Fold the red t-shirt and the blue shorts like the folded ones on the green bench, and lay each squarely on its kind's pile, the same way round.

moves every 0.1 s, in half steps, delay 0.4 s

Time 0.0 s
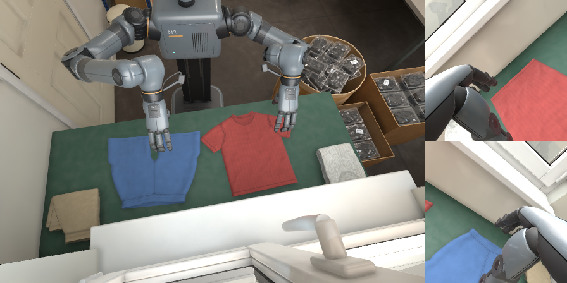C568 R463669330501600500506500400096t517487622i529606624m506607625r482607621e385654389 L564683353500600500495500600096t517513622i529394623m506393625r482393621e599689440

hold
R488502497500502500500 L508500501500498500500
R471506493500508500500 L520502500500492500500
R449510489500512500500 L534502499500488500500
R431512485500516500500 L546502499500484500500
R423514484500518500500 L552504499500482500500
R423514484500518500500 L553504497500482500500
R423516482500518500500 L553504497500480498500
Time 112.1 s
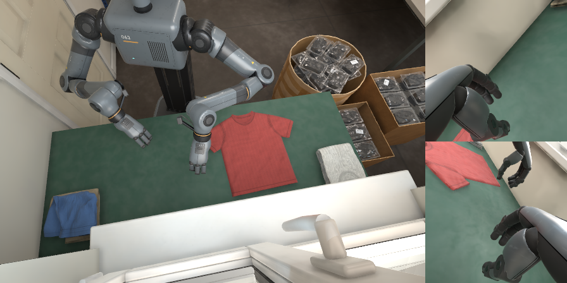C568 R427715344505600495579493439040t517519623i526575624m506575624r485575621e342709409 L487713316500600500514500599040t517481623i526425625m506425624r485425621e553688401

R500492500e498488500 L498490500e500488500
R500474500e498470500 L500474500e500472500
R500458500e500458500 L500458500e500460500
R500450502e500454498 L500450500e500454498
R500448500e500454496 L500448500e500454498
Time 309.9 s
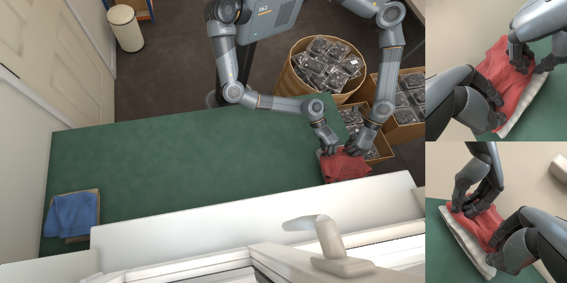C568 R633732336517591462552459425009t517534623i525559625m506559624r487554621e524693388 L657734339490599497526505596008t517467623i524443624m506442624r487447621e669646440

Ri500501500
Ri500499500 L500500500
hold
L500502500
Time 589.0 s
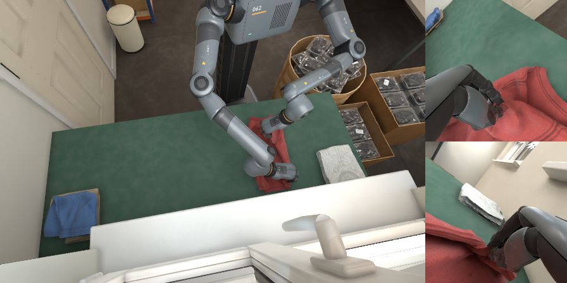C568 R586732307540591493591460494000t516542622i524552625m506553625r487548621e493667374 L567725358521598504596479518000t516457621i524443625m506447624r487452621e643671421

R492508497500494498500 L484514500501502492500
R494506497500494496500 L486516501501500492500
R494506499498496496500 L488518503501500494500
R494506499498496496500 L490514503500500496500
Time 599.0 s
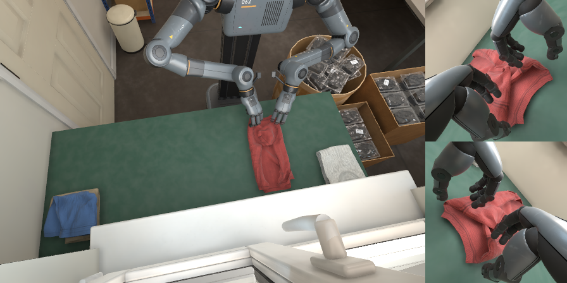C568 R552731377500600494551494414044t517517623i526577624m506577624r485578621e451658403 L579732380501600494532506594044t517483624i526423625m506423625r485423621e658690462

hold
hold
R500502500 L500500500
R502512500 L502512500
R504524498 L502524500
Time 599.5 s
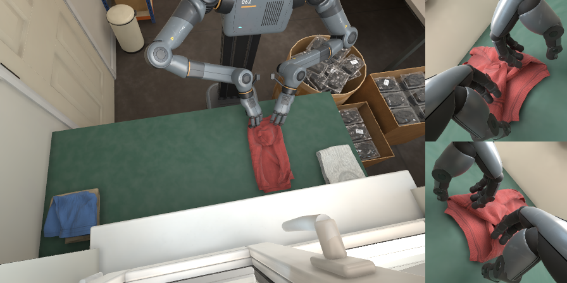C568 R552733377500600494552494414044t517517623i526577624m506577624r485578621e451659403 L579734381501600494532506594044t517483624i526423625m506423625r485423621e658690463

R504526498 L500526500
R502522498 L500522500
R502516498 L500518500
R502510500 L502514500
R500510500m500500501
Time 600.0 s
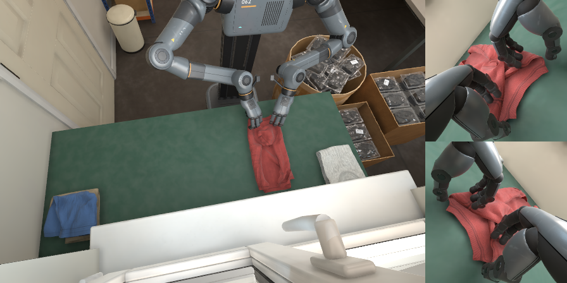C568 R552737377500600494552495414044t517517623i526577624m506577624r485578621e453662403 L579738381501600494532506594044t517483624i526423625m506423625r485423621e657691464

Ri500500501
L502512500
R500508500 L502510500t501500500
Ri500501500
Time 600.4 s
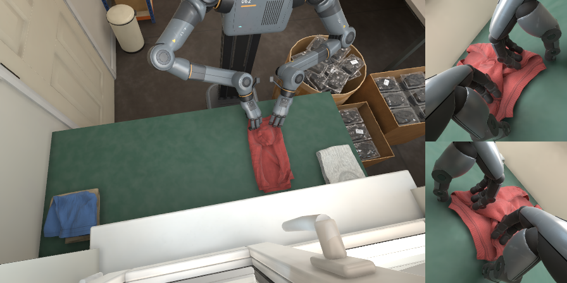C568 R552738377501600493551494414044t516516623i526577624m506577624r485578621e453663404 L579739381500600494533506594044t516483624i526423625m506423625r485423621e657692464

Rt501501501
hold
R500508500t502501501
Ri500501500m500501500 Lt502500500
hold
Rt502500500i500502500
hold
Rt501504500i500498500m500498500r500497500 Lt501497501i500503500m500503500r500503500
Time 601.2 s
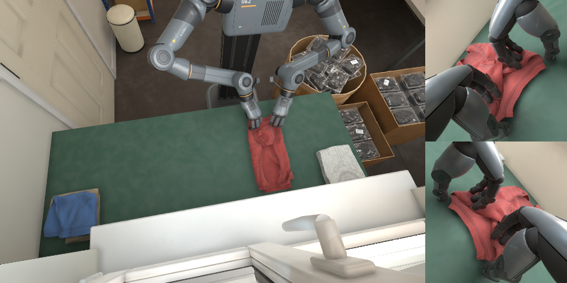C568 R552738376500600494551494414044t516517624i526577625m506577625r485578621e453663404 L579739381501600494533506594044t516484623i526423625m506423625r485423621e657692464

Rt501509500i499491500m500492500r501492500 Lt500492501i499509500m500509500r501508500
R502508498t501503500i500497500m500497500r501494500 L500508498t500488500i499512500m500512500r501511500
R502508496t501513498i500494499m500497499r500495500 L500510496t501494499i500503499m500501499r500505500
Rt503527493i499488497m500494498r500496500 Lt502479495i499509497m500505498r501506500
R503508494t505539487i498481495m500490497 L503510494t504467490i499516495m500508497r500505500
Rt504532487i498481494m500490497r500497500 L501508494t505461485i498520494m500511497
Rt502519492i499486496m500491498r500496500 Lt503475489
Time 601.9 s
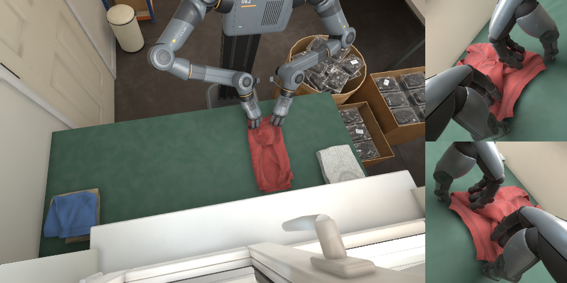C568 R553738377500600494552494415039t516517624i526573625m506573625r485571621e453663403 L579739381501600494533506594032t516480624i525431625m506431625r486432621e656692463

R498504502t501508498i499490497m500493499r501494500 L502504502t502488495i499510497m500507499r500503500
R498506500t501503500i499491498m500494500 L502506502t502494498i499508498m500503500r500503500
R498508500t500500502i499493499r500495500 L502508500t501499501i499506499m500502501r500504500
Rt499495503i500496499m500496500r500495500 Lt500502502i500504500r500504500
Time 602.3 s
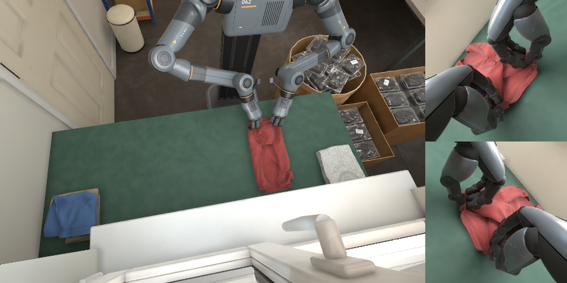C568 R553739375501600494552494414000t519551614i525558621m506564622r486567621e454663403 L579740379500600494533506594000t518454617i525442622m506438622r486437621e656692463

Rt499493504i500498500m500497500 Lt500505503i500502500m500501501r500504500
R498510500t499491504i500499500r500497500 Lt500506503i500501500m500500501
Rt499491504i500501501m500499501r500498500 Lt500506503r500502500
Rt500492503m500500501 Lt500506502i500499501
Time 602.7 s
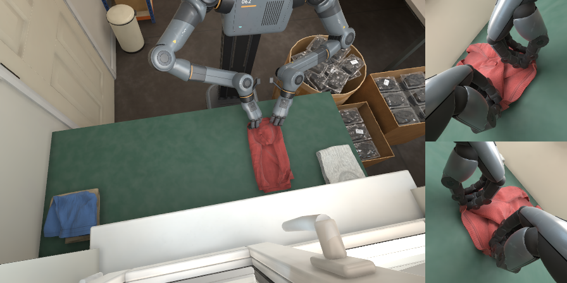C568 R553739376501600493552494415000t519550617i525558623m506562623r486561621e454664403 L579740380500600493533506594000t518454618i525442623m506440623r486440621e656692463

Rt500494502i500503501r500499500 Lm500499501r500501500
Rt500495502r500499500 Lt500504501r500501500
Rt499496501i500503501 Li500498501
Rt499496501 Lt500502501
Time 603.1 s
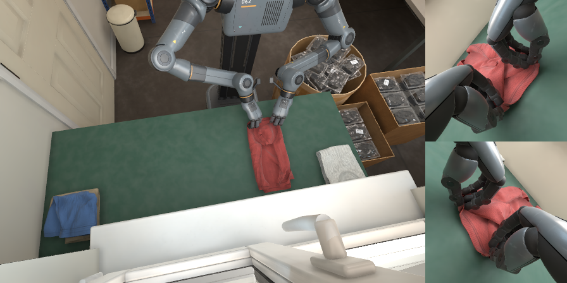C568 R553738375501600493552493415000t517542621i524557623m506560623r487557621e454664403 L579740379500600493533507594002t517460622i524443623m506441623r487444621e656692463

Rt500498500i500502501 Lt499500500i500499501
Rt501510497i500496499m500497499 Lt501490497i500505499m500502500
Rt503522491i499490496m500493498 Lt502477491i499512496m500506498r500501500
R498508502t504530485i499485493m500490496 Lt504469484i499517492m500509496
Rt503523488i499486494r500499500 Lt504474486i499517492m500509496r500502500
L502508502i499517492
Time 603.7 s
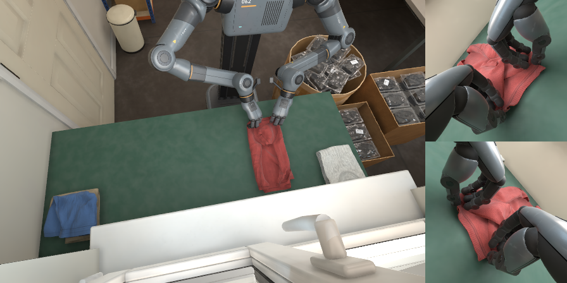C568 R553738375501600493552493415006t517537622i524557623m506561624r487556621e454664403 L579740380500600493532507594005t517464623i524443624m506441623r487445621e656692463

R496508502i499485494m500491497r500499500 Lm500509497
Rt504521488i499484493m500490496r500498500 Lt505475487i499518492r500501500
R498510502 Lm500510496r500501500
Rm500489496 Lm500510496
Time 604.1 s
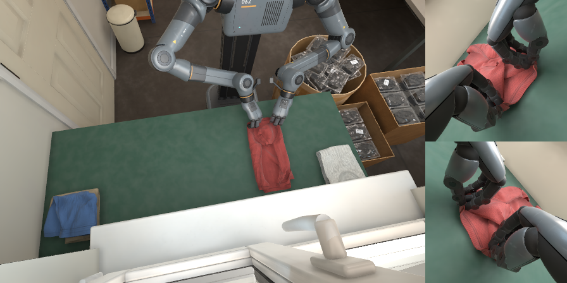C568 R553738375501600493552494415000t517548619i524555623m506559623r487555621e454664403 L578740379500600493532507594000t517456620i524444623m506443623r487446621e656692463

Lt505475486i498519492r500501500
R496508502 L502508502
R495500506i499484493 L503500506t505474486r500501500
R495488510 L503486512502500498500m500511496
R495472508t504522488 L501470510502500498500i498519491r500501500
R496456504502500500500i499483493r500499500 L502456504t505473485i498520491r500501500
R496450496m500489496 L502450496502500498500m500511495r500501500
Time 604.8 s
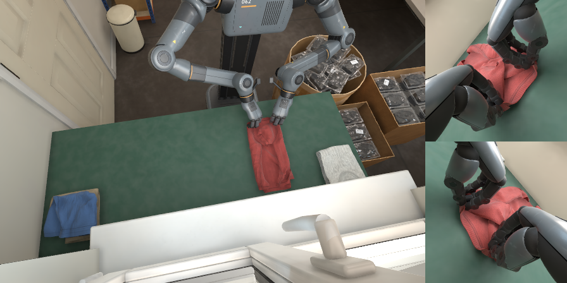C568 R553738376501600493552494415000t517548619i524555623m506559624r487554621e453663403 L579739380500600493533506594000t516456621i524444624m506443624r487448621e656692464

R499450488504502500500i499483492r500499500e497460490 L503450488
R500452484t504523487i499483492m500488495r500499500e499462490 L504452484502500500500m500511495r500501500
R502456482i499483492r500499500 L504454482504500500500t505472485
R502458478502500500500 L502456478
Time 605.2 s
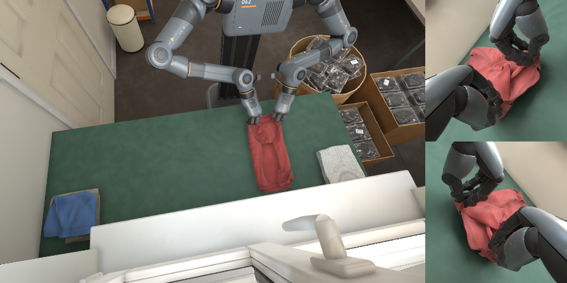C568 R552730376501600494552495415000t517548619i524555624m506558624r487553621e451659403 L579731381501600495533505594000t516456621i524445624m506443624r487449621e658690462

R501458472 L503458474502500500500m500512495
R503460466502500500500 L503460468502500500500
R504464462504500502500 L504462462502500500500i498520490e500480462
R504468458 L504468458504500500500i498521490r500501500
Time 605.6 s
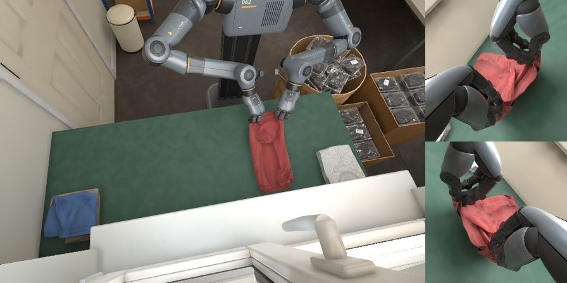C568 R552720372500600496551497414000t517548620i524554624m506558624r487552621e451651402 L580721377501600496533503594000t516456621i524445624m506443624r487450621e659687456

R504472456502500500500 L506472456
R504476456 L504476456502500500500
R503482454504500500500e513480489 L502480456502500500500
R503484452e513478489 L505484454504500500500t505471484
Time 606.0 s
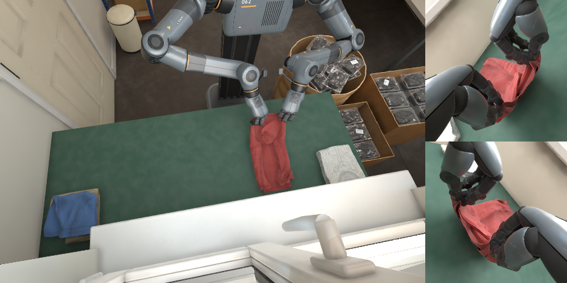C568 R553712364499600498551499414000t517548620i524554624m506558624r487552621e452645400 L581713369501600499533501594000t516456621i524445624m506444625r487450621e658683447

R505488452504500500500 L505488452
R505490450 L505488450502500502500
R505488448502500500500 L505488448504500502500
R505494450504500500500 L505492450504500500500
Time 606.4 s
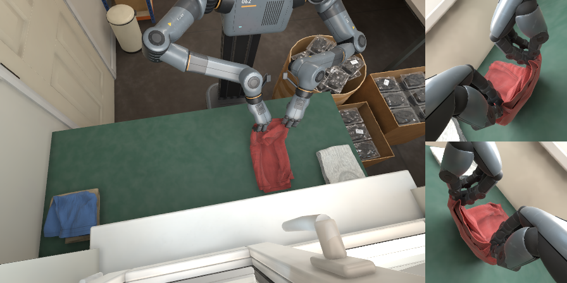C568 R554707354499600501551501414000t517548620i524554624m506558624r487552621e454641398 L582708359501600501533499594000t516456621i524445624m506444625r487451621e656681440

R505496452 L505496450
R503500450504500500500 L505502450504500500500
R505506450504500500500e528498485 L505508452506500501500
R505512450504500500500e530502485 L505512452504500500500
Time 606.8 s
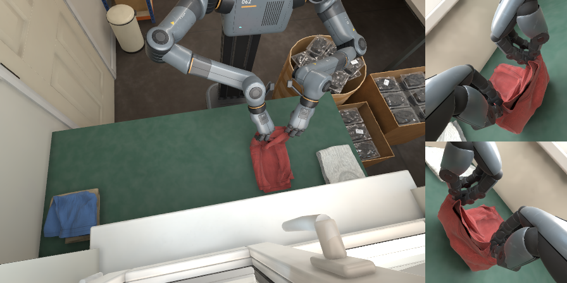C568 R555705343499600504551504414000t517548620i524554624m506558624r487552621e459640395 L583706348500600504533496594000t516456621i524445624m506444625r487451621e652678432

R505518452504500500500e529504487 L505516452504500500500
R505520454504500500500 L505520452504500500500
R505522454504500500500 L507524454504498500500
R504524456504500500500 L504526458504498500500
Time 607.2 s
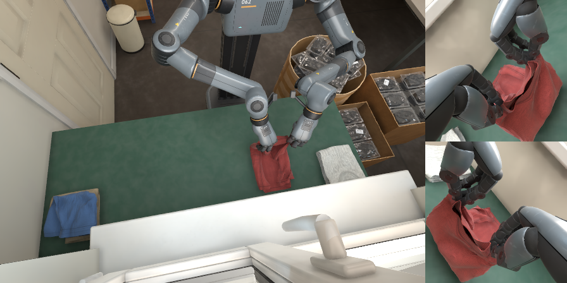C568 R556707333499600508551507415000t517548620i524554624m506558624r487552621e465640392 L584708337500600508533493594000t516456621i524445624m506444625r487451621e647677425

R504526460504500500500 L504526460504500500500
R504528462504502500500 L504528462504500500500
R504532464506502501500 L504530464504500500500
R503534466506500501500 L503534466506500501500
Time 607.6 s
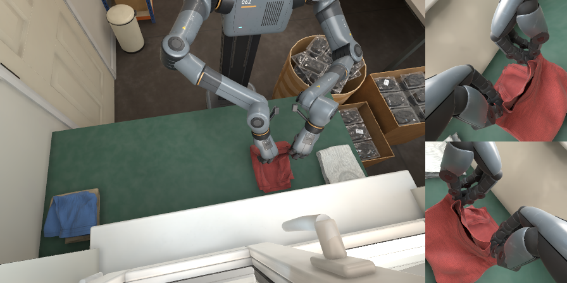C568 R557712323498599512551511415000t517548620i524554624m506558624r487552621e472642389 L585713327499599512533489594000t516456621i524445624m506444625r487451621e641675419

R503536470504500500500 L503536468506500501500
R502532476502500500500 L502532476
R502522484502500500500 L502522484502500500500
R501510492 L501512494
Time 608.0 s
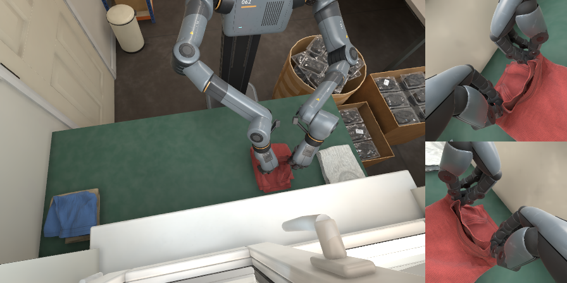C568 R558719315498599516551515415000t517548620i524554624m506558624r487552621e481647387 L586720319499599516533485593000t516456621i524445624m506444625r487451621e634674414

hold
hold
hold
hold
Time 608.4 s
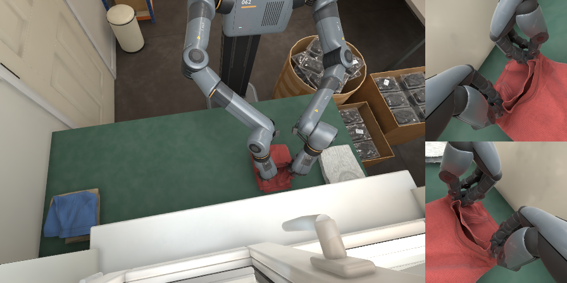C568 R559724311498598519551517416000t517548620i524554624m506558624r487552621e487650386 L586725315499598519533483593000t516456621i524445624m506444625r487451621e629673411

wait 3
R501500494 L501500494
R501502486 L501502486
R504504478 L500506480
R505506474502498500500 L500508476
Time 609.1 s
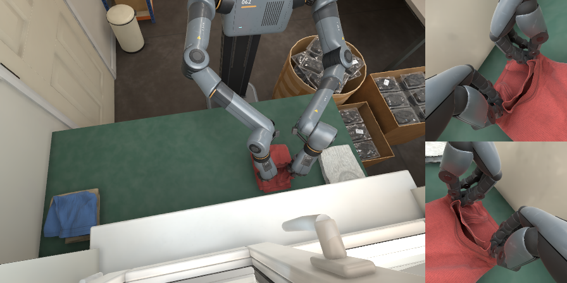C568 R559724311498598518551517416000t517548620i524554624m506558624r487552621e487650386 L586725315499598518533483593000t516456621i524445624m506444625r487451621e630673412

R504508476 L500508476
R504510478 L502510478500498502500
R502512480498500500500 L502514480
R502514482 L502516482
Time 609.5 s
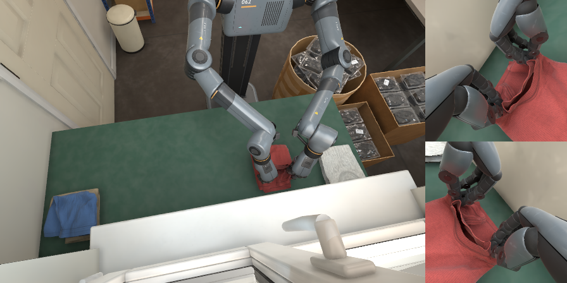C568 R559725307498598519551517416000t517548620i524554624m506558624r487552621e493652386 L586726312499598519533483593000t516456621i524445624m506444625r487451621e625671409

R501514486 L501514486
R501510490 L501510492
L500504496
R500500500
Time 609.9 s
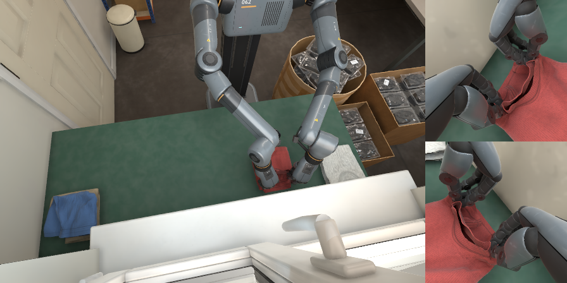C568 R560727303498598519551517416000t517548620i524554624m506558624r487552621e501655387 L587729307497598519532483593000t516456621i524445624m506444625r487451621e619669406

hold
hold
hold
hold
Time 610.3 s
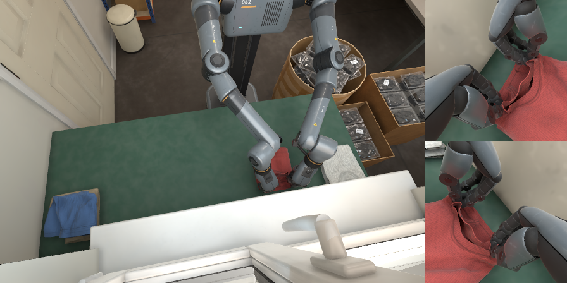C568 R560729301498598519551517416000t517548620i524554624m506558624r487552621e504656387 L587730305498598519532483593000t516456621i524445624m506444625r487451621e616668405

R500500500
hold
hold
hold
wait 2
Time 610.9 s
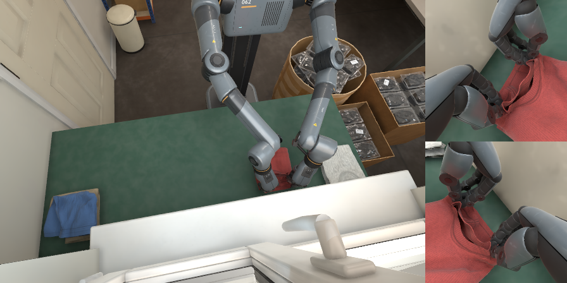C568 R560729301498598519551517416000t517548620i524554624m506558624r487552621e504656387 L587730305498598519532483593000t516456621i524445624m506444625r487451621e616668405

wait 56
R500500498498500500500t504520489i499485493m500491496r500501500 L500502500498502498500t505475487i499518492m500510495r500498500
R500502496496500500500t501502499i500499498m500501499r499510501 L500502498496502498500t502493496i500503497m500498498r499488501
R501502494494500499500t500477504i501514501m500514500r498521501 L503500494494500499500t501518502i501485500m500484500r498477501
R501500492492500499500t499468505i502519501m500514500r498524500 L503498490492500499500t500529503i502479500m500479500r498475501
R501500490492500499500t500469503i502520501m500516500 L503500490492500499500t501532503i502477501m500481501r499485499
R501500488490500499500t500484500m500510500 L503500488490500499500t500517501i501488500m500491500r499491499
R501498488488500499500e488494499 L503498488488500499500
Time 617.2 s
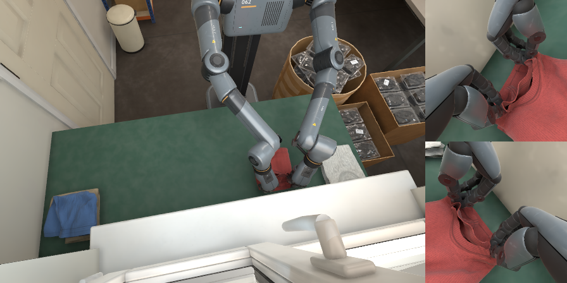C568 R560730300498599516551515416000t517545620i525558623m506561624r486561622e504656387 L587731304499599516533485593000t516457621i525442624m506439624r486440622e617669405

R501498488488500499500t500499500 L503498488488500499500i500501500
R501496488488500497500 L505498486488500499500t500499500
R501498486490500497500 L503498486490500499500
R502498484490500499500 L503498486490500499500
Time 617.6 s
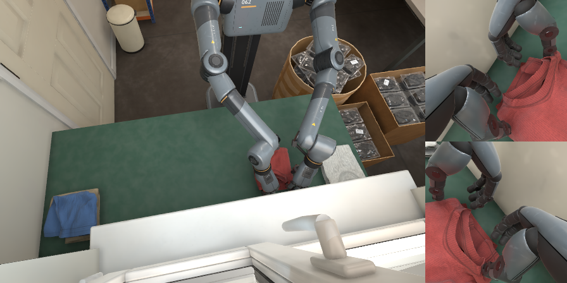C568 R560730297499600509551508415045t517516623i526577624m506578624r485578621e502656387 L588731302500600509533492594047t517485624i526421624m506422625r485422621e618670406

R503500486490500499500 L501498486490500499500
R501500488492500499500 L503498486490500499500
R503498488492500499500 L501498488492500499500
R503496488492500499500 L501498490494500499500
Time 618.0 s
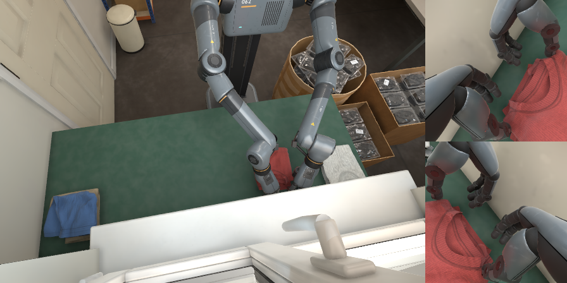C568 R561729294500600501552500414046t517515624i526578624m506578624r485578621e502656387 L588730298500600501533499594046t517485624i526422625m506422625r485422621e618670407

R501494490494500499500 L503494490494500499500
R501490494494500499500 L503490494494500499500
R500488498 L502488498
R500484502498500500500 L500484502498500500500
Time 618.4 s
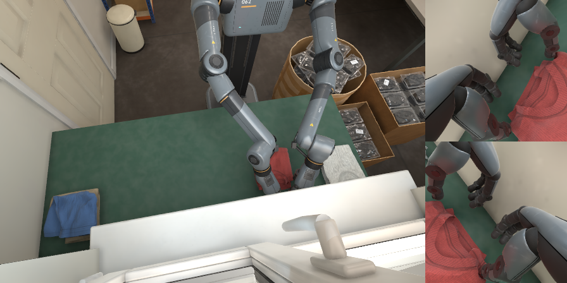C568 R561729291501600495551495414046t517515624i526578624m506578624r485578621e503657388 L589730295501600494533505594046t517484624i526422625m506422625r485422621e618671407

R498484502 L500484504
R498490502 L500490504
hold
hold
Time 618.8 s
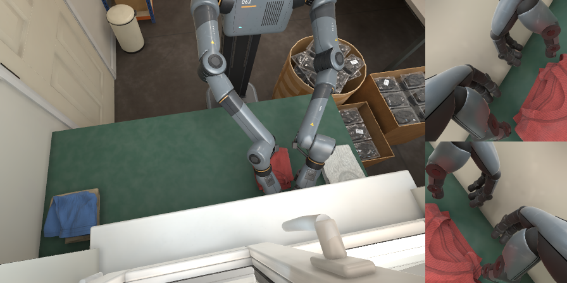C568 R561726290501600492551492415046t517515624i526578624m506578624r485578621e500656387 L589727294501600491533508594046t517484624i526422625m506422625r485422621e619671407

hold
R499500510502502498500t500494500i501506500m500506500r499506500 L498500504500498502500t500505500i500495500m500496500r500496500
R498500518502504496500t500491500i501509500m500509500r499509500 L495500508502496504500
R496502522504504496500 L493500511503496506500t500504500
R496502524506504497500 L491500511505494507500
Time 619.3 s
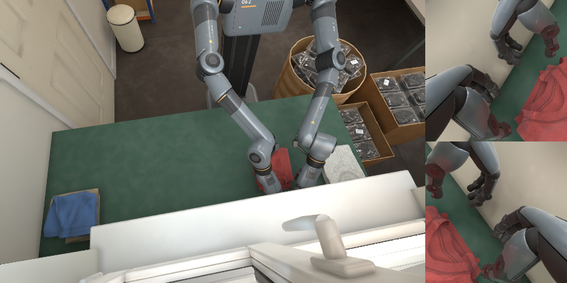C568 R561725290501600492551492415046t517515624i526578624m506578624r485578621e499655387 L589726295501600491533508594046t517484624i526422625m506422625r485422621e620671408

R498502520507506495500 L493504511507494507500
R498504516509506495500 L493506511508496505500
R499510512510502499500 L495510510508498505500
R501514510510500501500e512496499 L495512508510500503500
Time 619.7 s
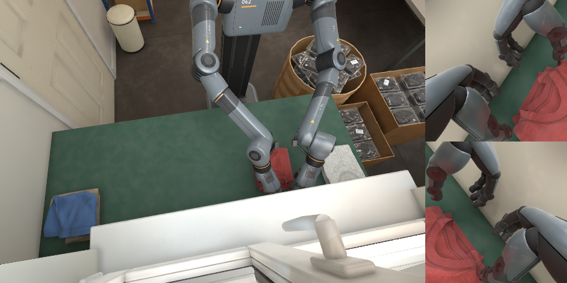C568 R561725294503600494549493413062t517508624i527586624m506586624r484587621e493655387 L588726297498600493530507595054t517489624i527418625m506418625r484418621e622672409

R503512506508500501500 L498512504508500501500
R502508502506500501500 L498510502506500501500
hold
R500502500
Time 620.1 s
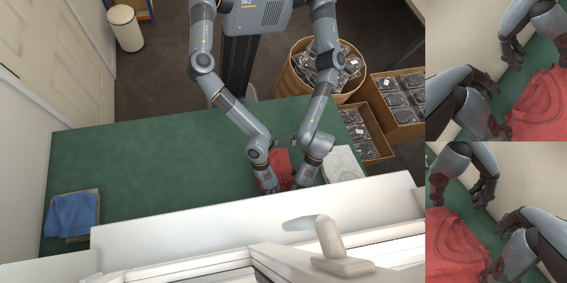C568 R560727297505600501547498412064t517507624i527587624m506587624r484587621e493655387 L587728299494600499527502596055t517489624i527418625m506418625r484418621e621672408

hold
hold
R500500500 L500502500
R500510498 L500512502
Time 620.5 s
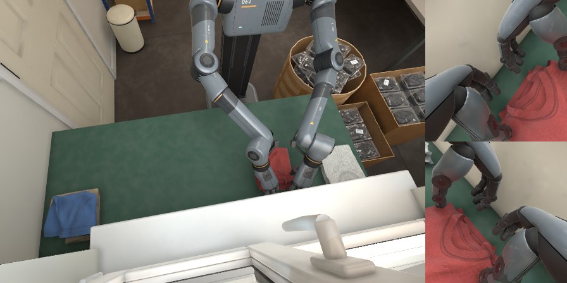C568 R561729298505600504547501411064t517507624i527587624m506587624r484587621e495655387 L586730300494600503527499596055t517489624i527418625m506418625r484418621e619672407

R500522496 L498524502
R502528496 L498530500
R502528496 L498530500
R502526496 L498528500
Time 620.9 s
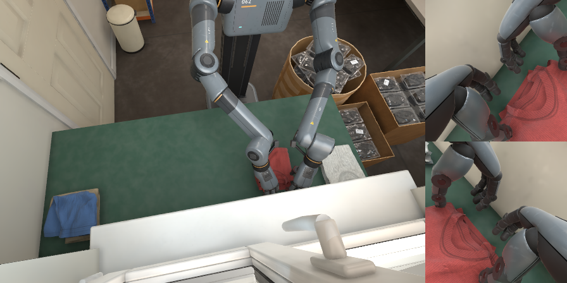C568 R561730298505600504547501412064t517507624i527587624m506587624r484587621e495656387 L586731300494600503527499596055t517489624i527418625m506418625r484418621e619672408

R500522496 L500526500
R500520498 L498522500
R500518498 L500518502
R500516496 L502516502
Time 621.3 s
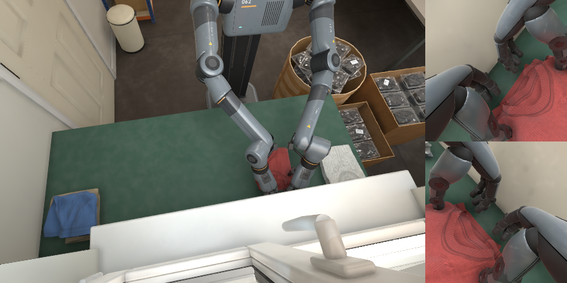C568 R561736297505600504546502411064t517507624i527587624m506587624r484587621e500660388 L586737300494600503527499596055t517489624i527418625m506418625r484418621e615673407

L502514500t500499500
hold
hold
Rt500502500
